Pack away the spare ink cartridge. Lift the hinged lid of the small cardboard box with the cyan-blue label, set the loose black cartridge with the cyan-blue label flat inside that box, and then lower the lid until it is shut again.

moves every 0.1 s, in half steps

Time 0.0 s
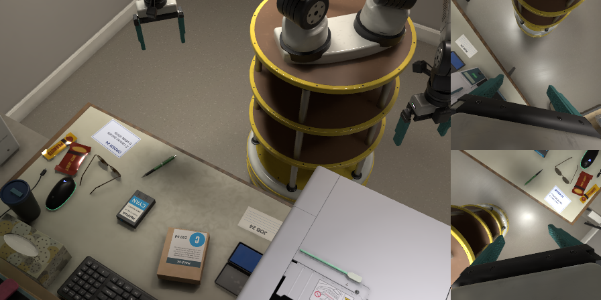C555 R438754532500600500403500476110e515648551 L610753440500600500597500524110e625661524

R501498502500500500478 L501498504500500500460
R503502490 L497500503500502500460
R506506470497498499500 L492504501497508499460
R510512439496496499500 L485508499495514498460
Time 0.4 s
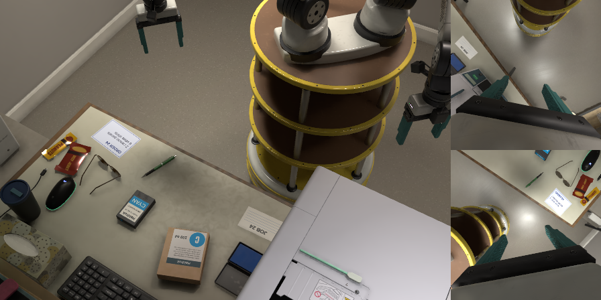C555 R439755527501600499403500475088e515649550 L609754440501600499598500520074e625661524

R513518411496492499500 L478508499494518496460
R515522393495492498500 L470512498494524496460
R515524386492492496500 L461518497492530494460
R516524384493492498500 L454520497489536493462
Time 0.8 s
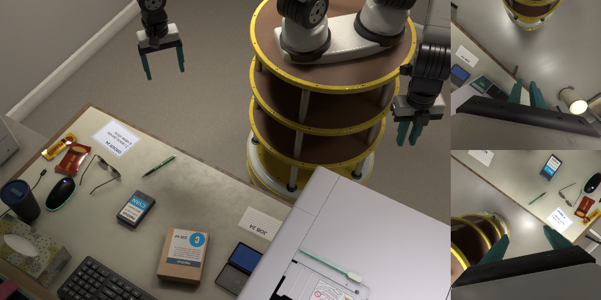C555 R442761504503600496405501470088e510651543 L601757438504600493600496500010e622661524

R516524384493492498500 L453520498489538493500
R518524383493492498500 L452520496489538493500
R516524384493490498500 L450520497488538491500
R517524386493490498500 L452520496488538491500
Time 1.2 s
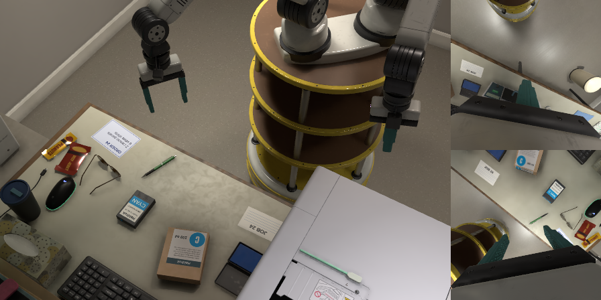C555 R445767477505600492407501463088e505657531 L590762437507598484595489472000e618661524

R517524386490492497500 L450520497489538493500
R516524384490492497500 L450520497489538493500
R516524384493492498500 L450520497491538493500
R517526386493492498500 L450520497491536493500
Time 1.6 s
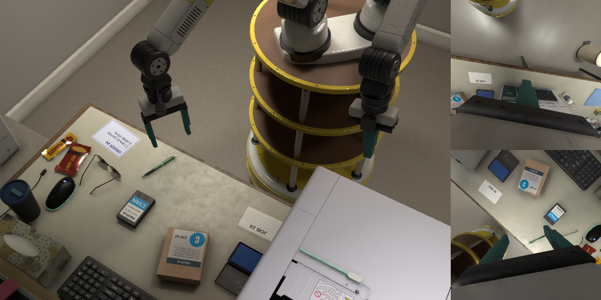C555 R449772452508599488410502457088e500665518 L579767435506597475583481447000e613662523

R517530386493492498500 L450520497489536493500
R514538391493492498500 L450520497489538493500
R515546393491492499500 L450520497489538493500
R515554397491492499500 L450520497489538493500
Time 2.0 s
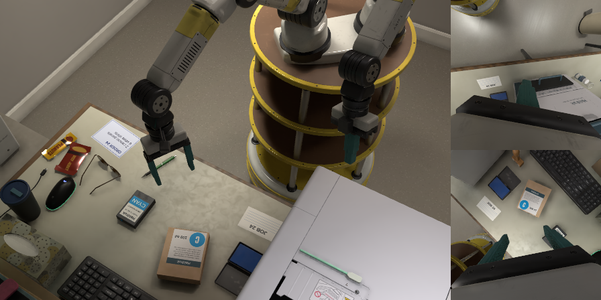C555 R452782427511598484413501452088e496678504 L568772434503594466563472428000e609663521

R515564404493492498500 L448520497489538493500
R511574411494494500500 L448520497489538493500
R510584420494494500500 L451520498489536493500
R510588426493494498500 L457516498492532494500
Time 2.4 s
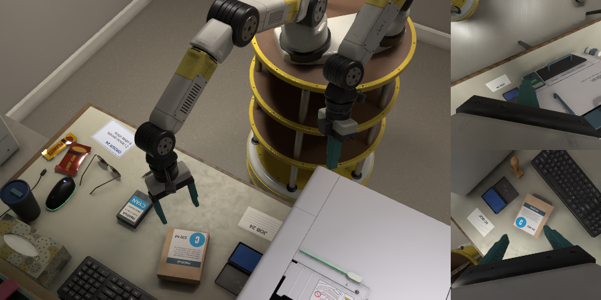C555 R455799408513597481415501447088e493698490 L556777433498591459539463416000e604665520

R509590431493494498500 L466512499492526496500
R507576442 L476508498494518496500
R505554460496498501500 L483506500495514498500
R502530480496498501500 L488502502497510499500
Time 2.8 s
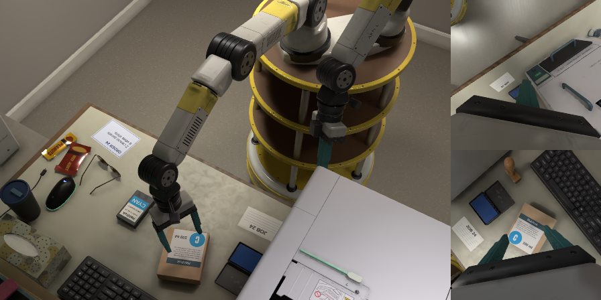C555 R456814396514597479417501444088e491719482 L551779432494589456526459413000e601667518

R502510495
hold
hold
hold
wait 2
